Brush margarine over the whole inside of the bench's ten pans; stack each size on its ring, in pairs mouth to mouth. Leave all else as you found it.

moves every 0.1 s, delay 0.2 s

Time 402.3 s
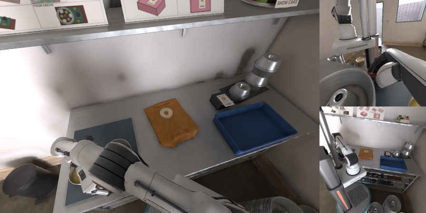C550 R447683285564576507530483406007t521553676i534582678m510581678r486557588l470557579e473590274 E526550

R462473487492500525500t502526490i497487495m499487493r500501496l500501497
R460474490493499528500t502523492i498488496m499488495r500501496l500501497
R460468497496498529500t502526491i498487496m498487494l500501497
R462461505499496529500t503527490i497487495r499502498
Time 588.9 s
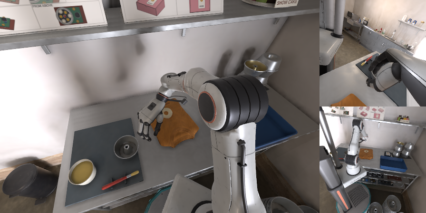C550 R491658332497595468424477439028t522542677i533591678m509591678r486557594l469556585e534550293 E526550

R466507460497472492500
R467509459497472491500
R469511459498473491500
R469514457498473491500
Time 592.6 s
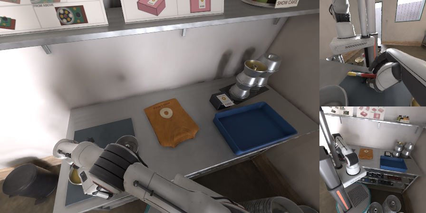C550 R448688284565575506529482406028t522542677i533591678m509591678r486557594l469556585e472593275 E526550

Rt499505500i500496500m500495500
Rt500505500i500496500m500495500
Rt500505500i500496500m500495500
Rt500504500i500496500m500495500
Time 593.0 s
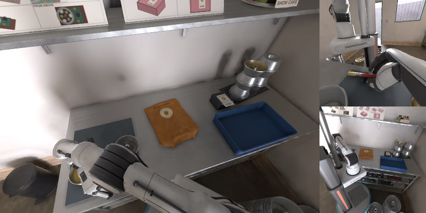C550 R448688284565575506529483406023t521545677i533589678m509589678r486557594l469556585e472593275 E526550

Rt500504500i500495500m500495500
Rt500505500i500495500m500495500
Rt500500499i500495500m500499500
Rt500506498i500498499m500497498
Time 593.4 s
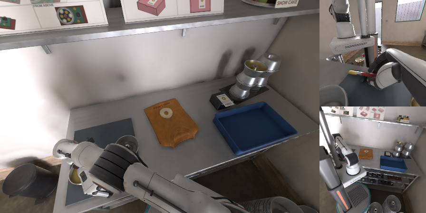C550 R448688284565575506529483406012t522550677i533584678m509583678r486557594l469556585e472593275 E526550

Rt501516494i499494497m499492496r500501496l501500497
Rt503526491i498491496m499488494r500500496l501501496
Rt502520493i498492497m499491496r500500496
R502497500t502518494r500500496l501501496
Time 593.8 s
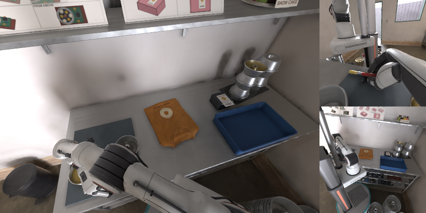C550 R448688284565575506529483406009t521551676i534582678m509581678r486557593l470556584e472593275 E526550

R501486500r500500496
R498473500500500502500r500501496l501501497
R488466501499499509500t502519494r500501496l500501497
R477464501498497516500i499491497r500501496l500501497
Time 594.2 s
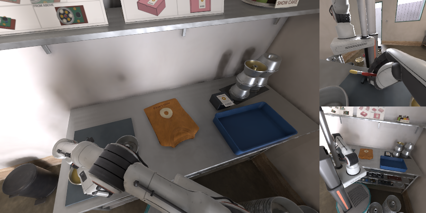C550 R448686284565575506529483406008t522552676i533582678m508581678r486557587l470557579e473591274 E526550

R466464501497496523500t502521492i498490496m500490495r500501496l500501497
R461465500496495527500t501517494i498491497m500492496r500501497l500501497
R459463501496494528500t502518494m500491496r499501497
R459462502497494529500t501517494m499492496r499502498
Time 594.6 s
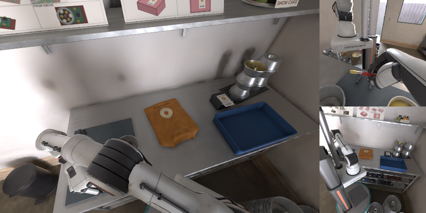C550 R437672285547588506536488407008t522552676i534582678m509581678r486559582l470558575e477579272 E526550

R461462502498495529500t502520494i498490497m499491496
R461464502498495529500t502522492i498488496m499489495r500502499
R465476502497495526500t502525491i498487495m500488495
R469488502497495522500
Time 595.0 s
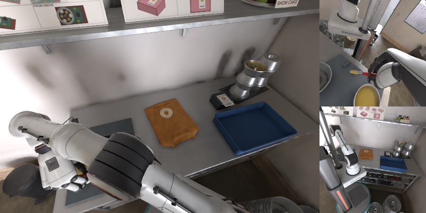C550 R416656285505600504546501411008t522552676i533582678m508581677r486560580l469559573e485566269 E526550

R476497502498497516500
R484501501498498511500m499488494
R493502500499499507500
R499501500t502522492i498489496m499489495
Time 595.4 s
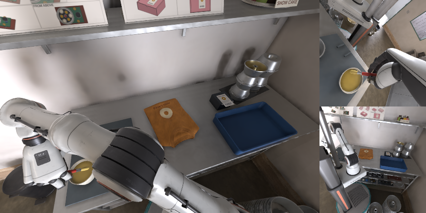C550 R400649286474596500550513414007t522553676i533582678m509581678r486561579l469559572e488562268 E526550

Rt502523492i498488496
Rt501517494i498491497m499492496l500501499
hold
R502499500
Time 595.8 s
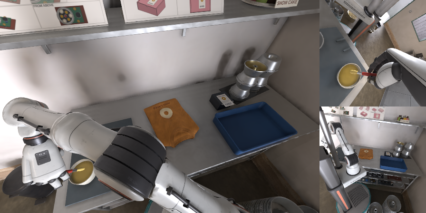C550 R398649286468595499550516415007t522553676i534582678m509580678r486561579l469559572e489561269 E526550

hold
hold
R502514503506498500500
R503527505511496500500
R501527501508496500500t501518494
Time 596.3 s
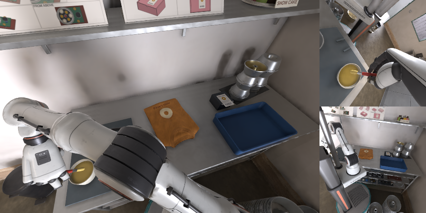C550 R398649286468595499550516415008t521552676i533582678m508581677r486561579l469560572e489561269 E526550

R499517496t502521493i498489496m500490496
R495508490t502523491i498488495m500489495
R490502484t502522492i498488496
R488499481t501517495i499491497m500491496
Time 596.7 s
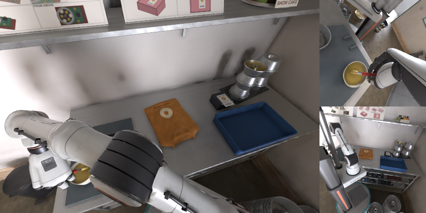C550 R398660287468595507553524419008t521552676i533582678m508581678r486561579l469560572e488562267 E526550

R488499481t501516495
R490500483
R492498486
R497488493t502518494
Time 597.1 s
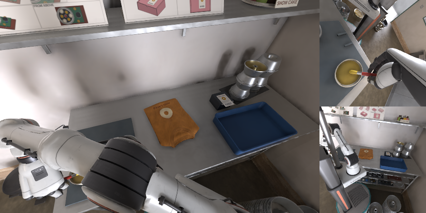C550 R392660280468595507553524419008t521552676i534582678m509581678r486561579l469560572e485564264 E526550

R502479500t502517494i498492497
R508473507498500501500t502518494i498491497
R514475512497500501500t501517494
R524479520494500502500t502520493i498490496m499490495
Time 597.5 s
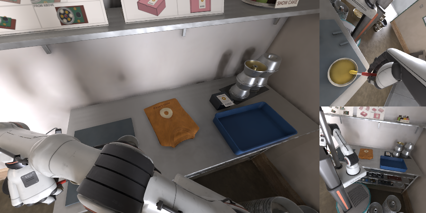C550 R390656276468594508553524419008t521552676i534582678m509581678r486561579l469560572e485563262 E526550

R534483527492501503500t502522492i497489496m499489495
R541488532490501504500t502525491i497487495m499488494
R544492533489500504500
R545497533489500504500
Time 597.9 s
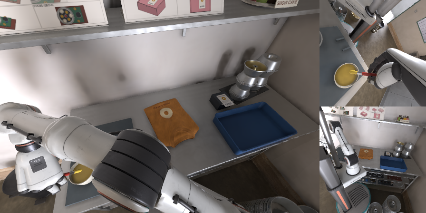C550 R400647284465594501552520417008t521552676i534582678m509581678r486561579l469560572e493556266 E526550

R545500531489501504500
R546502530490502505500
R547502529491502506500
R549500528491502506500t502522492i498489496m499489495
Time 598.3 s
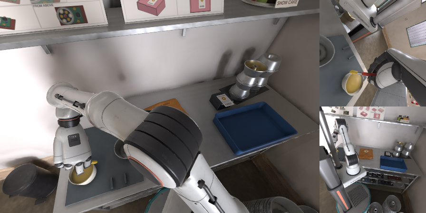C550 R418645296458590486550510414007t521553676i533582677m509581678r486561579l469560572e504551273 E526550

R548499527491502506500t503523492i498488496
R548500526492502507500t503525491i498487495m499488494
R548501524493502507500
R543501520494502506500
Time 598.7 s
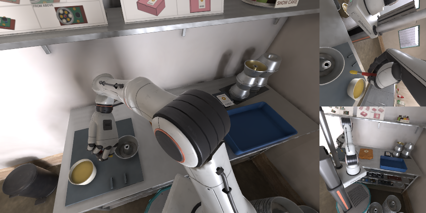C550 R435644306449583477547504412007t521552676i533582678m509581678r486561579l469560572e515548279 E526550

R536502516495502506500
R527502511496502504500
R519501507498502503500
R510501503t502522492i497489496m499489495
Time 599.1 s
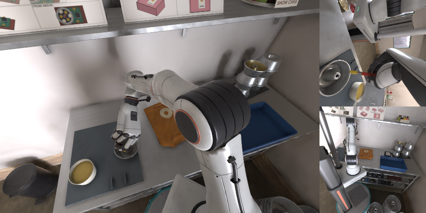C550 R456644317438573470543500410007t522553676i534582677m509581678r486561579l469560572e523547284 E526550

Rt502516494i498492497m499492496
hold
hold
R501499499
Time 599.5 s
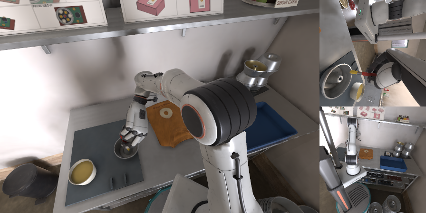C550 R461645319435570470542499409008t521552676i533582678m509581678r486561579l469560572e526547286 E526550

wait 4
R500499498
hold
hold
hold
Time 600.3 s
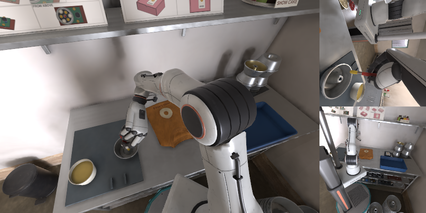C550 R460645319436571470542499409008t522552676i533582677m509580677r486561579l469560572e526547285 E526550

R497512497499500500500
R495524494
R503526491
R514519492t502520494i498490497m500491496
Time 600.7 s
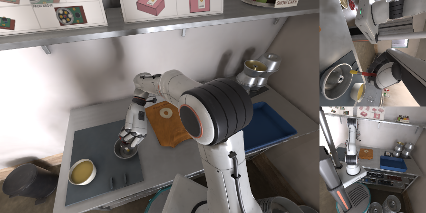C550 R459649318436570469542498409008t522552676i533582677m509580677r486561579l469560572e525548286 E526550

R523510500t502522492i498488496m499490495
R525503512t503525491i498487495m499488494
R519499527
R510499537t502522492i497489496m500490495
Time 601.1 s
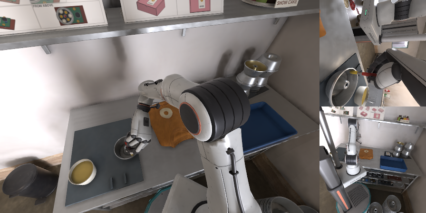C550 R465656317435570469542499409007t521552676i534582678m509580677r486561579l469560572e525549288 E526550

R496500540t503525491i497488496m500489495
R484500538i497488495
R472500531i498487495
R464499521
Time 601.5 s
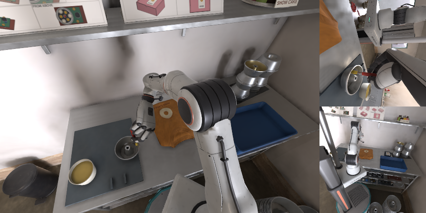C550 R467656333436570469542498409007t521552676i533582678m509580677r486561579l469560572e526556296 E526550

R459499509
R457499496
R460499482
R466498472
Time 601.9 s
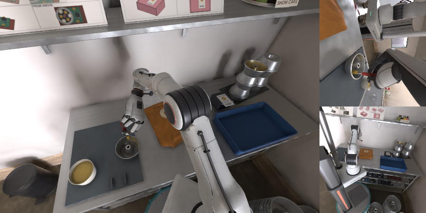C550 R453656340437571468542498410007t522552676i534582677m509580677r486561579l469560572e519567304 E526550

R478498463
R489498457
R504498456
R517498459
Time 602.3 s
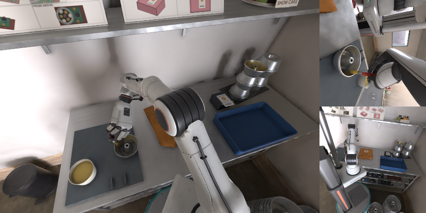C550 R440656328436571469542498409007t522552676i534582677m509580678r486561579l469560572e513564299 E526550

R529498467
R537498476
R542498489
R543499501
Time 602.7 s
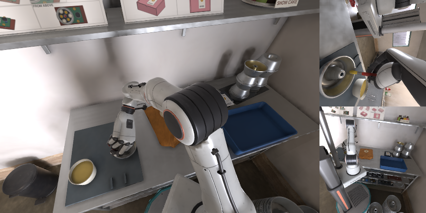C550 R448656313435570471541500409007t522552676i534582677m509581678r486561579l469560572e518552288 E526550

R540500515
R534500526
R523500535
R511500540
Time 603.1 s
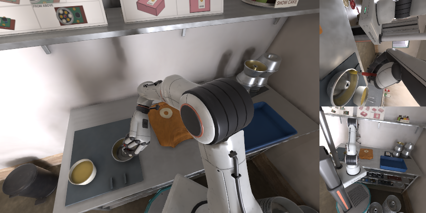C550 R463656314435570470541499409007t522552676i534582677m509581678r486561579l469560572e525548287 E526550

R496506540
R483511537
R472513528
R466512518
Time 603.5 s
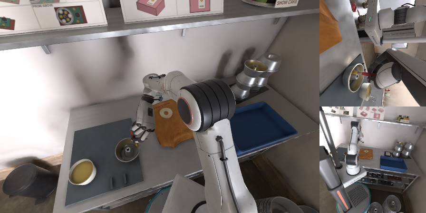C550 R468657330436570469542498409007t522552676i534582677m509580678r486561579l469560572e525556297 E526550

R462512505
R462511494
R466506483
R472501476
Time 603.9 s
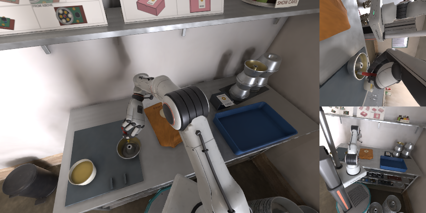C550 R455662339436570468543497410007t522552676i534582677m509580677r486561579l469560572e518568304 E526550

R481499468
R492498464
R504498464
R515498466
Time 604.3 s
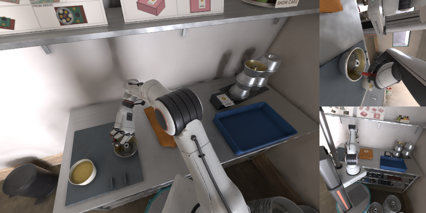C550 R442665328436571469542498409007t522552676i534582677m509580678r486561579l469560572e513566300 E526550

R524498472
R531499480
R536499491
R535499500
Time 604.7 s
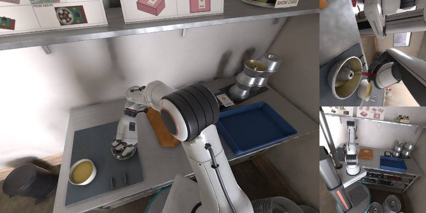C550 R449664315435570470541499409007t522552676i534582677m509580678r486561579l469560572e516556292 E526550

R522499502
hold
hold
Rt502518494i498490496m499491496
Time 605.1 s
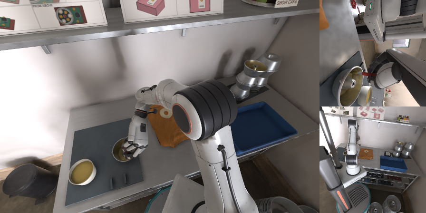C550 R460664314435570470541499409007t522552676i534582677m509580678r486561579l469560572e522552290 E526550

R503499501t502516495i498491497m499492497
R513499511
R521499522m499492496
R519500530
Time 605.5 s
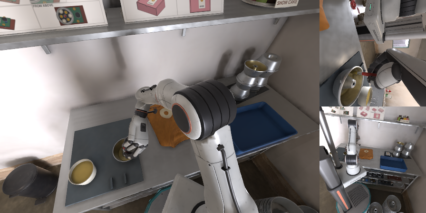C550 R461664315436570469542499409008t522552676i534582677m509580678r486561579l469560572e522552291 E526550

R510500533t502520493i498490496m499491495
R497500534t503522492i498488496m500490495
R487500532t503525491i497487495m500489495
R476500526
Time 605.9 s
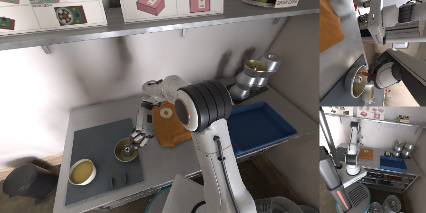C550 R467664328436570469542498409007t522552676i534582677m508580677r486561579l469560572e524557297 E526550

R469500518
R465499506
R464499496
R466499485
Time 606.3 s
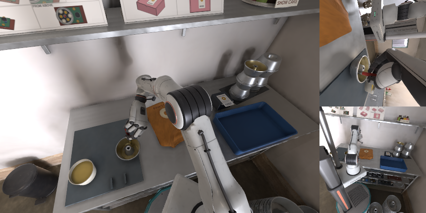C550 R456664338436570468542498409007t522552676i533582677m509579677r486561579l469560572e519567304 E526550

R474498477
R489495473
R504493474
R513492481
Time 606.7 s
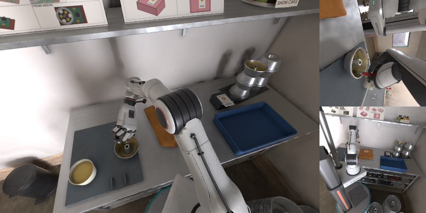C550 R443664332436571469542498409007t522552676i533582677m509580677r486561579l469560572e513568302 E526550

R515490489
R512485496
R507483497
R501490490t501522492i498488496m499491496
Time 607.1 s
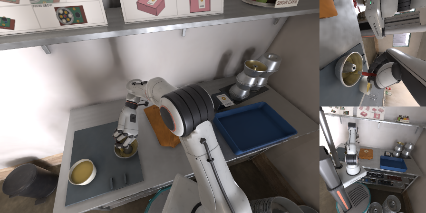C550 R448661325436570470541499409007t522552676i533582677m509580677r486561579l469560572e516560296 E526550

R497501482t502525491i498487495m499490495
R504509480t501518494i499490497m499493497
R514512483t501517495i499491497m500494497
R519507495t501520493i498489496m500492496
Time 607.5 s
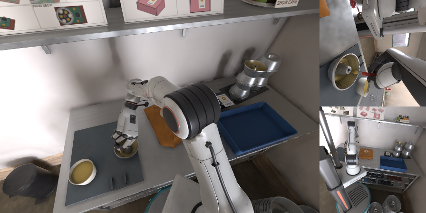C550 R448658320436570470542499409007t522552676i533582678m509580677r486561579l469560572e517556293 E526550

R517500506t501522492i497488496m500491496
R510490509t502525491i497487495m499489495
R505484506t501518493i498490496m499492496
R509490499t501517495m499493497
